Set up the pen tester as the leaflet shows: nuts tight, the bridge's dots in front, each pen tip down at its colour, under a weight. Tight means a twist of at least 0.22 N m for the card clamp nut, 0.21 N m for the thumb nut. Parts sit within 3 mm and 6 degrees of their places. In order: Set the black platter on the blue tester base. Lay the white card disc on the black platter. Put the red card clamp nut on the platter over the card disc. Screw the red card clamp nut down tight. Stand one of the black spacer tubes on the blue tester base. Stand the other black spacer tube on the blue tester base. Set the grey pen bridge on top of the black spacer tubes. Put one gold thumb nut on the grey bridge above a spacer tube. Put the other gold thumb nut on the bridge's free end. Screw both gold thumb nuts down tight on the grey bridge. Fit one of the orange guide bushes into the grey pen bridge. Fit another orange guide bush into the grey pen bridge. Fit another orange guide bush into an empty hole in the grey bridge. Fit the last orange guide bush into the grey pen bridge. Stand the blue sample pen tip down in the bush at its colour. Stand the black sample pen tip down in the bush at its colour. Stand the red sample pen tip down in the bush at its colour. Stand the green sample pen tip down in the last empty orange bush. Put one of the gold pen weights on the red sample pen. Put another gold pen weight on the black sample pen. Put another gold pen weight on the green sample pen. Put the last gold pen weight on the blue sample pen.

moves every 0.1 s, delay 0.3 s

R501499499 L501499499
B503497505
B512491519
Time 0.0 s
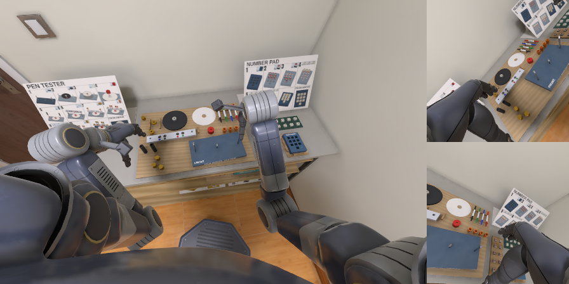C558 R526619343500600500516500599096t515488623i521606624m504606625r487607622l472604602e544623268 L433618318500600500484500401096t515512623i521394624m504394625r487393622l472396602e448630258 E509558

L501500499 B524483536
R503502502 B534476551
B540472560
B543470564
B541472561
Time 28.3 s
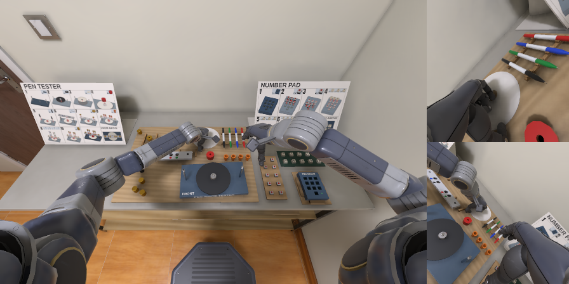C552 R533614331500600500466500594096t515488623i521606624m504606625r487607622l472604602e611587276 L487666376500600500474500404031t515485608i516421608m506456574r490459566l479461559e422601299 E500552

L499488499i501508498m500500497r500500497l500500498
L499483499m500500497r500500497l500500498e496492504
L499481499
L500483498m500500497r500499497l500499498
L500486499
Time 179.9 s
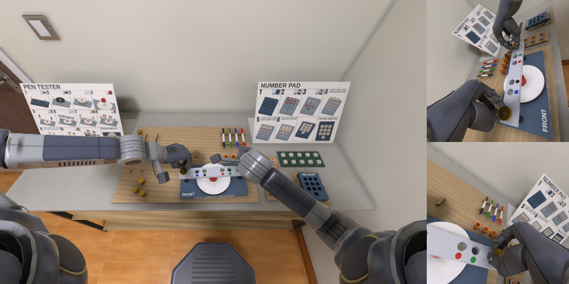C552 R526638327500600501518499598002t525544620i522558624m506565625r490543556l478542551e583621266 L470638325501600501423501437000t507450618i524440627m501445625r490457556l478458551e386547284 E500552

R500499498500500500500t493513494i498489496m500482493
hold
hold
R500499496t494515494i498489496m501483493
Rt495514494
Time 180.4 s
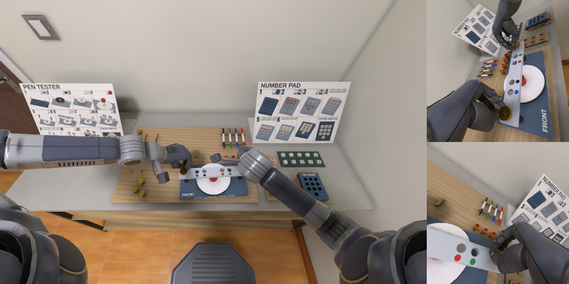C552 R525638328500600501519499598000t526547619i523556624m505563625r490543556l478542551e583621266 L470638325501600501423501437000t507450618i524440627m501445625r490457556l478458551e385547284 E500552

Rt494508496i499492497m500487494r500499501
Rt492492502i500504500m500498497r501497503l501498503
Rt490476504i501512501m500508499r500498505l501499505
Rt489472505i501517501m501511500r500499509l501498507
Rt488468505m501511501
Rt487476502i500506500m500505500
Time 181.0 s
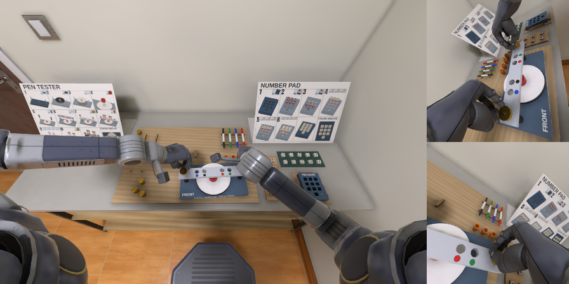C552 R525638328500600501519499598000t526547619i523557624m505563625r490542557l478541552e583621266 L470638325501600501423501437000t507450618i524440627m501445625r490457556l478458551e385547284 E500552

Rt496494500m500501500l500500501
Rt501504500m500499500
R500499498500492500500t503507500
R501499496500481500500
R502499496500475499500
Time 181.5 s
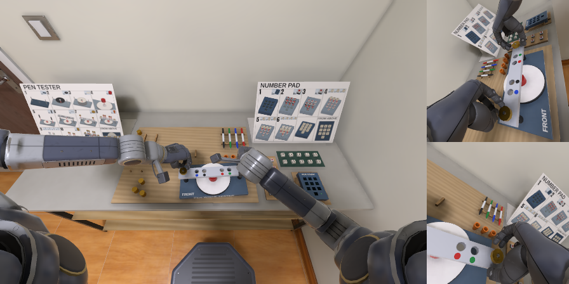C552 R525638328500600501519500598045t512514624i524573625m506574625r490541566l479539559e583621266 L470638326501600501423501436000t507450618i524440627m501445625r490457556l478458551e385547284 E500552

R502499497500474500500e526487491
R502499498500474500500
R502499498500474500500
R501499498500482500500
hold
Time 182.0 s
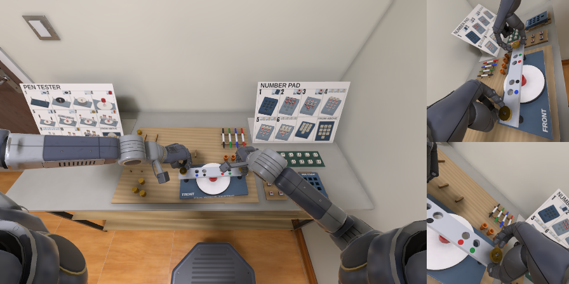C552 R526638327500600500485500599038t515520624i524573625m506574625r490541566l479539559e592617262 L470638326501600501423501436000t507450618i524440627m501445625r490457556l478458551e385547284 E500552

R499499499500499501500
hold
R499499498500500500500
Ri500499500m500498500
Rt500504500i500496500m500495500
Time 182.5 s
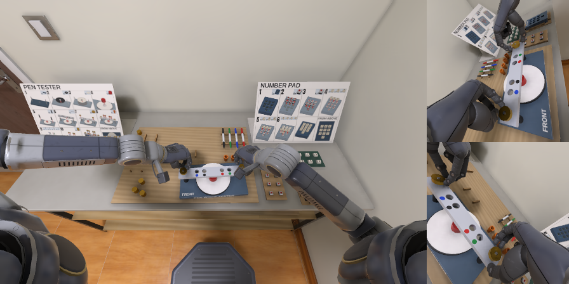C552 R527638327500600500460500592038t515520624i524573625m506574625r490541566l479539559e598613260 L470638326501600501423501436000t507450618i524440627m501445625r490457556l478458551e385547284 E500552

Ri500496500m500495500
Rt500504500i500496500m500495500
Rt500504500i500495500m500495500
Rt500504500m500495500
Rt500504500i500495500m500500499
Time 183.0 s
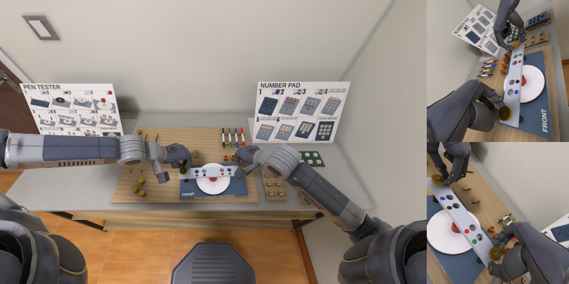C552 R527638327500600500460500592032t515523624i524570625m506569625r490541566l479539559e598613260 L470638326501600501423501436000t507450618i524440627m501445625r490457556l478458551e385547284 E500552

Rt500501500i500499500m500498499
Rt501512497i499494498m500492497r500500499l500500499
Rt502522493i498489496m499488496r500500497l500500497
Rl501500497
R499499499500504500500m500488496r500500497
R499499499500509500500t503522493i498489497m500487496r500500497l501501498
R498499499500512499500t504526491i498487496m500486495l500500498
